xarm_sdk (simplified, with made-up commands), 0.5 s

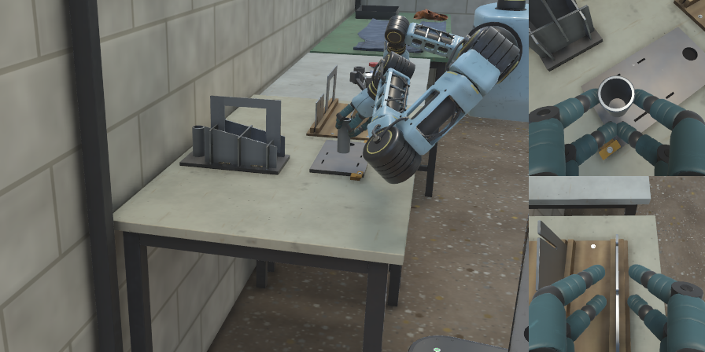R 415 -589 129, 8 -58 -81, -99 -14 0, 23, tips 19 -19 131, 19 20 131, -19 20 131, -19 -20 131. L 407 19 114, 55 -27 -79, -45 -89 -1, 26, tips 19 21 130, 19 -22 131, -19 -6 126, -19 6 126. Base. Camera -19 1656 597, 35 -87 -35, -93 -38 1
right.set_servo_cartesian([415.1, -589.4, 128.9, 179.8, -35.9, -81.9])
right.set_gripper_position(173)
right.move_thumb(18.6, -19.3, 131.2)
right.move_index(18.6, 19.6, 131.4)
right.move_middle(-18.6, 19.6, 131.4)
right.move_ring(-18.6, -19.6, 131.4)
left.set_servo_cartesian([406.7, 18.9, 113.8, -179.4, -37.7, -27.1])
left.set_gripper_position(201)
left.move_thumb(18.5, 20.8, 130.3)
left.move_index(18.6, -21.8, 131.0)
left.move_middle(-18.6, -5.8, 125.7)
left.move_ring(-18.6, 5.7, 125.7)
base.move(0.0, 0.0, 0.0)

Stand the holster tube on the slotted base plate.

right.set_servo_cartesian([415.0, -589.4, 128.8, 179.8, -35.9, -81.9])
right.set_gripper_position(168)
right.move_thumb(18.6, -19.4, 131.2)
right.move_index(18.6, 19.4, 131.4)
right.move_middle(-18.6, 19.4, 131.4)
right.move_ring(-18.6, -19.5, 131.4)
left.set_servo_cartesian([421.7, -110.7, 114.6, -179.9, -38.0, -40.5])
left.set_gripper_position(88)
left.move_thumb(18.5, 4.7, 125.2)
left.move_index(18.6, 6.1, 119.0)
left.move_middle(-18.6, 3.0, 121.4)
left.move_ring(-18.6, -3.0, 121.4)
